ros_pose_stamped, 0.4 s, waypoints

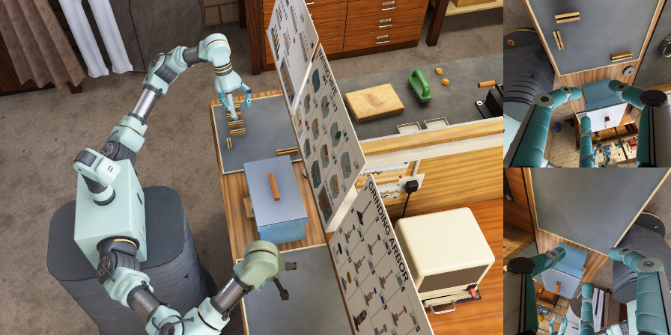R 485 -321 228, 14 34 -93, -98 21 -7, 74, tips 0 -45 147, 38 22 147, -39 22 147. L 479 297 229, 14 -34 -93, 93 37 0, 57, tips 0 45 146, 17 -9 146, -39 -25 145. Base. Camera 414 -936 1527, 5 60 -80, 98 -16 -7
right_pose: {position: {x: 0.4854, y: -0.3212, z: 0.2284}, orientation: {x: -0.623, y: 0.760, z: 0.089, w: 0.162}}
right_gripper: {position: 0.0736}
right_thumb: {thumb_x: 0.0000, thumb_y: -0.0451, thumb_z: 0.1468}
right_index: {index_x: 0.0385, index_y: 0.0224, index_z: 0.1467}
right_middle: {middle_x: -0.0390, middle_y: 0.0222, middle_z: 0.1465}
left_pose: {position: {x: 0.4789, y: 0.2970, z: 0.2291}, orientation: {x: 0.550, y: 0.814, z: -0.103, w: 0.155}}
left_gripper: {position: 0.0573}
left_thumb: {thumb_x: 0.0000, thumb_y: 0.0448, thumb_z: 0.1464}
left_index: {index_x: 0.0165, index_y: -0.0090, index_z: 0.1460}
left_middle: {middle_x: -0.0388, middle_y: -0.0253, middle_z: 0.1450}
base: {forward: 0.0000, left: 0.0000, turn_left: 0.000}

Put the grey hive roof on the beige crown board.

finished: true
